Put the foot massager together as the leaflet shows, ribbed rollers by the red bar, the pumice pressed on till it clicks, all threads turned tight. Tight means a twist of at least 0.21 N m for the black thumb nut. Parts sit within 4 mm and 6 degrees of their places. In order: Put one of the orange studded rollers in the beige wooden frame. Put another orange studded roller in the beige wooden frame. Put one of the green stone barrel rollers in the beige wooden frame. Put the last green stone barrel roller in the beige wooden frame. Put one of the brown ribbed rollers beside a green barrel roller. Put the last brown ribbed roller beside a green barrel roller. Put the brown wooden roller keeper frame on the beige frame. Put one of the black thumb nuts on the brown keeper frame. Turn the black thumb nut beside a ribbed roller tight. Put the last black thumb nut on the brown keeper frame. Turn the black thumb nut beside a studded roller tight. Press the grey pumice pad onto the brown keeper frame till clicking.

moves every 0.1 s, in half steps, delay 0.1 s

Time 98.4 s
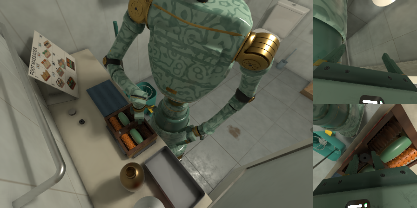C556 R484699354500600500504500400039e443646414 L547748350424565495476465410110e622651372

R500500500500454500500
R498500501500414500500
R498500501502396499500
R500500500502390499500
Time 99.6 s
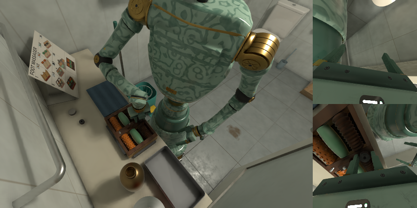C556 R484699354500600500588500548036e435638407 L547748350424565495476465410110e622651372

R498500501500390500500
R500498500500390500500e493490493
R500498500500390500500
R501500502500390500500
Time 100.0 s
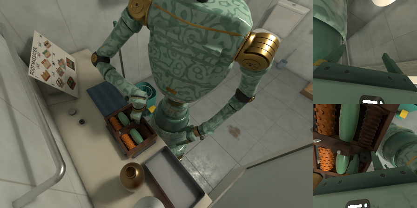C556 R483699354500600500526500597036e433635405 L547748350424565495476465410110e622651372

R501500502500390500500
R500500500500390500500
R500500500502392499500
R498500501501392502500
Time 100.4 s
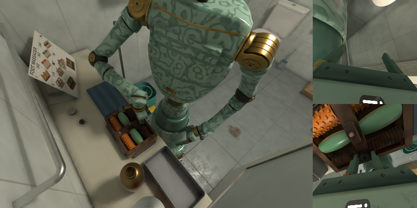C556 R484699354500600499456501590036e431632403 L547748350424565495476465410110e622651372

R500498500500390500500
R500498500500390500500
R500500500502390499500e496492493
R500500500502390499500
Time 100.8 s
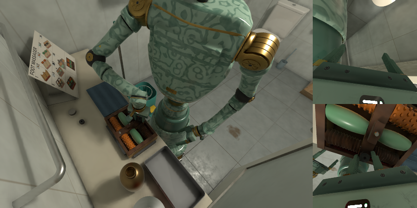C556 R484699354500600500402500521036e429629400 L547748350424565495476465410110e622651372

R500500500500392500500
R500498500500390500500
R500500500500390500500
R500500500502400499500
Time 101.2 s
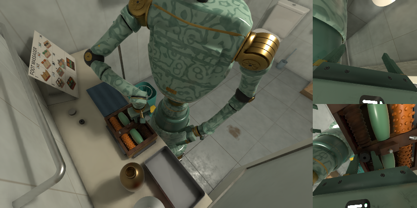C556 R484699354500600500417500444036e429627397 L547748350424565495476465410110e622651372

R500500500502436499500
R501498502500476500500
R500498500499496498500
R498500501500500500479
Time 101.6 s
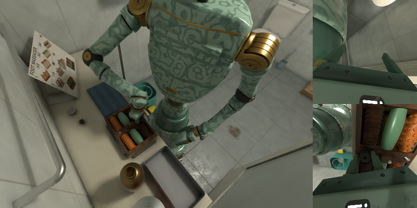C556 R484699354500600500445500417036e428625396 L547748350424565495476465410110e622651372

R500500500
hold
hold
R500498500500508500500
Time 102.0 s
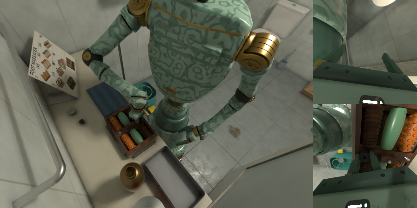C556 R483699354500600500445500417029e428625396 L547748350424565495476465410110e622651372

R500498500500546500500
R500498500500586500500
R502498499500604500500
R502498499498610501500e507518517
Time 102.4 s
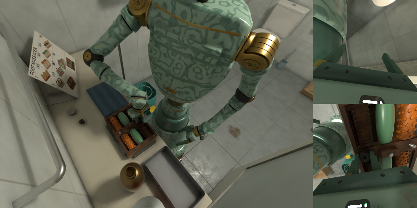C556 R483699354500600500416500446029e428626397 L547748350424565495476465410110e622651372

R502498499498610501500
R499498498498610501500
R499498498498610501500
R499498498498610501500
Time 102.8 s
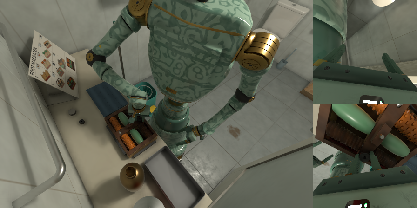C556 R484699354500600501403500523029e430629400 L547748350424565495476465410110e621651372

R499498498498612501500
R499498498499610503500
R497498499499610503500
R497498499499610503500
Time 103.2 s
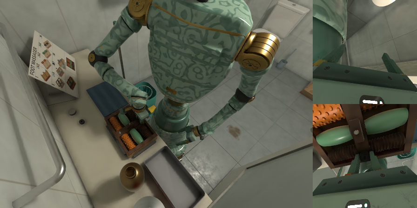C556 R484699354501600500442500581029e431632402 L547748350424565495476465410110e621651372

R497498499499608503500
R497498499498610501500
R497498499500610500500
R498498501500610500500
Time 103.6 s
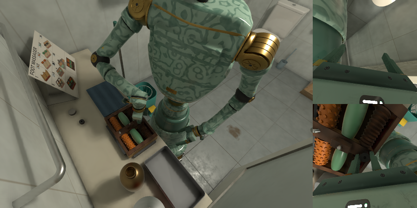C556 R484699354500600500529500596029e433634404 L547748350424565495476465410110e621651372

R498498501500610500500
R498498501500608500500
R498498501501608502500e513518516
R499496503501610502500
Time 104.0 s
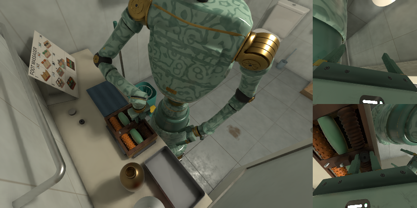C556 R484699354500600500589500546029e435637407 L547748350424565495476465410110e621651372

R499496503498610501500
R499496503498612501500
R499496503500612500500
R501496502500608500500
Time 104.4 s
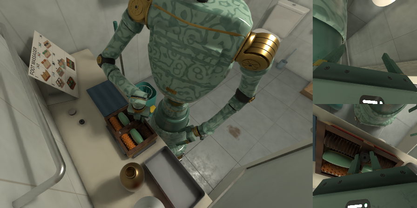C556 R483699354500600500594500467029e438641410 L547748350424565495476465410110e622651372

R501496502500610500500
R501496502500608500500
R503496501500608500500
R503496501500602500500
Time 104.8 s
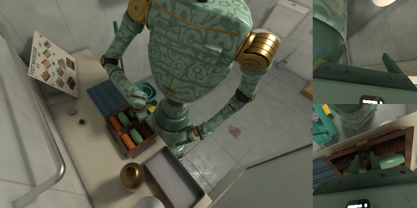C556 R483700354500600500550500414029e441644413 L547748350424565495476465410110e622651372

R503496501500566500500
R503496501500524500500
hold
hold
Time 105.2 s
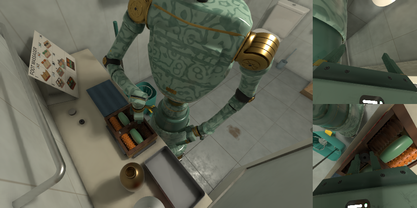C556 R483700354500600500503500400029e443646414 L547748350424565495476465410110e622651372

R504496499500498500510
R504496499500498500507
hold
hold
